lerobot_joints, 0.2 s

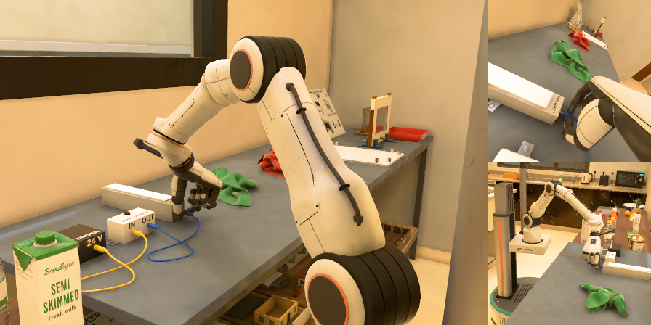R joints 33 33 87 -59 55 85, 597 -476 17, 17 -4 -99, -22 -98 0, 0, tips 24 53 154, 27 79 157, 9 64 89, -15 60 80, -31 59 72. Torso joints 370. Base. Camera -10 569 456, 38 -90 -23, -92 -39 2
{"j1.pos": 33.5, "j2.pos": 32.5, "j3.pos": 86.7, "j4.pos": -59.1, "j5.pos": 54.7, "j6.pos": 85.2, "grip.pos": 0, "thumb_x.pos": 24.3, "thumb_y.pos": 52.6, "thumb_z.pos": 154.0, "index_x.pos": 26.7, "index_y.pos": 78.5, "index_z.pos": 156.5, "middle_x.pos": 9.4, "middle_y.pos": 64.0, "middle_z.pos": 89.1, "ring_x.pos": -14.5, "ring_y.pos": 60.0, "ring_z.pos": 79.6, "little_x.pos": -31.1, "little_y.pos": 59.3, "little_z.pos": 72.1, "t1.pos": 370.5, "forward.pos": 0.0, "left.pos": 0.0, "turn_left.pos": 0.0}

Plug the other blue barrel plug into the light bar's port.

{"j1.pos": 33.4, "j2.pos": 33.0, "j3.pos": 85.9, "j4.pos": -59.0, "j5.pos": 54.9, "j6.pos": 85.0, "grip.pos": 0, "thumb_x.pos": 27.3, "thumb_y.pos": 60.6, "thumb_z.pos": 151.0, "index_x.pos": 27.7, "index_y.pos": 70.5, "index_z.pos": 151.5, "middle_x.pos": 9.4, "middle_y.pos": 63.4, "middle_z.pos": 89.4, "ring_x.pos": -14.5, "ring_y.pos": 61.0, "ring_z.pos": 78.6, "little_x.pos": -30.3, "little_y.pos": 58.7, "little_z.pos": 72.4, "t1.pos": 370.5, "forward.pos": 0.1, "left.pos": 0.0, "turn_left.pos": 0.0}
